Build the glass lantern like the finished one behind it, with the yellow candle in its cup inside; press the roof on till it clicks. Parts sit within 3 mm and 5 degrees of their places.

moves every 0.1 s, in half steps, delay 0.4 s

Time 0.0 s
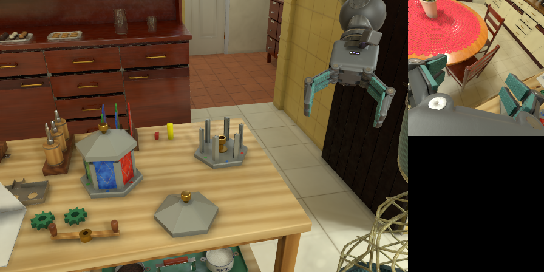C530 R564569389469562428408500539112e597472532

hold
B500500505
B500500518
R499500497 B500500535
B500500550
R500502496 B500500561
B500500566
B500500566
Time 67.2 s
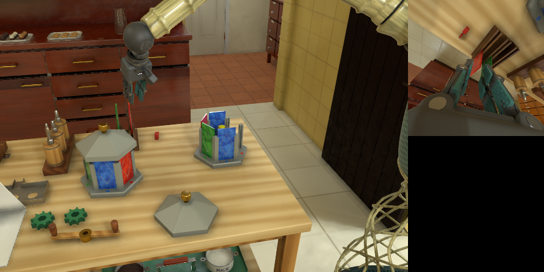C530 R440612517479591536413500450024e554502532

R482522505503518503500
R495520502501508503500
R500514500
hold
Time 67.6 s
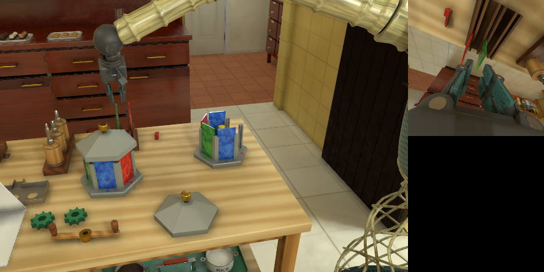C530 R424616524489591540404501473024e542521522

hold
hold
hold
hold
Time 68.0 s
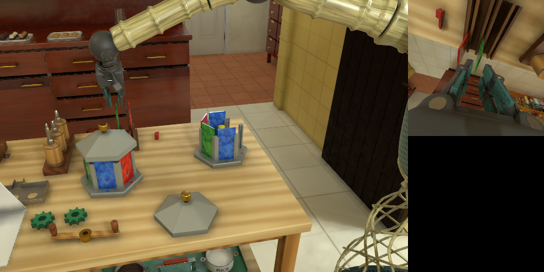C530 R422619525491591541402500479024e539527518

R500508500
R502520501
R503532499
R502536501
R500530500
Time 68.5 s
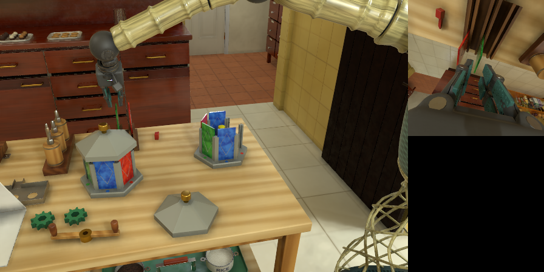C530 R422619525491591541402499479024e539527518

R500520500
hold
hold
R501498498500500500476
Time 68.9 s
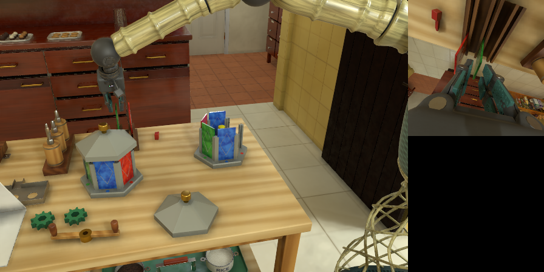C530 R423625525491591541402500479024e539530518

hold
hold
hold
hold
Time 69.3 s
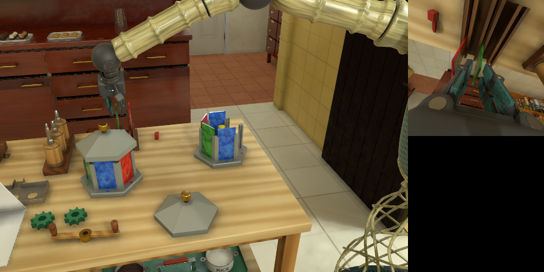C530 R423628525491591541402499479024e538531518

hold
R500486500
R500468500
R500446500e508474506
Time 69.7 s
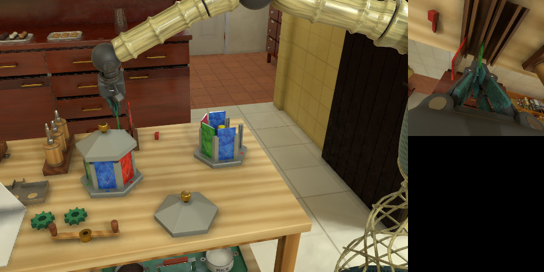C530 R423628525491591541402500479004e538531518

R503428499e511466510
R503410499e515456507
R503398497e516450503
R519402493501494498500e527436513
R539418492499490497500
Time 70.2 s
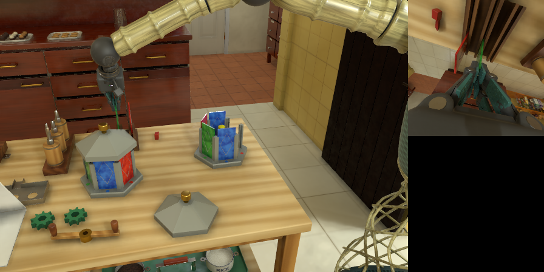C530 R422622525491591541402499479004e539528518

R569444490498488499500
R592470487498488499500e563408554
R603486482497488497500e567418555
R606490481497488497500e566428553
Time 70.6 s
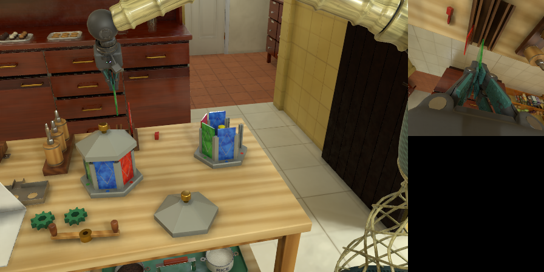C530 R424602525490591541403500477004e544516520

R605494482497486497500e566436548
R605492482497486497500e566442544
R606492481497488497500e565448541
R606492481497488497500e565452541
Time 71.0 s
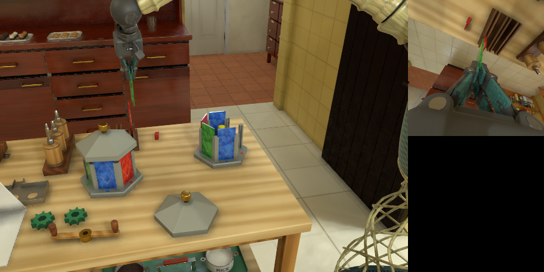C530 R442594522486591539405499468004e556497531

R606494481497486497500e564458538
R606494481499486497500e565462536
R603494482499486497500e565466536
R603492482497486497500e564468534
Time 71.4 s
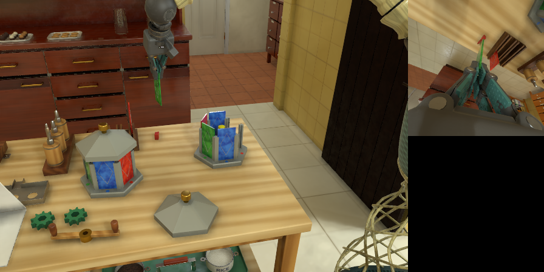C530 R465592518483592536409500458004e571483540

R604492480497488497500e565470535
R606492481497488497500e564474534
R606494481499488497500e565478532
R601498481499488497500e560482528
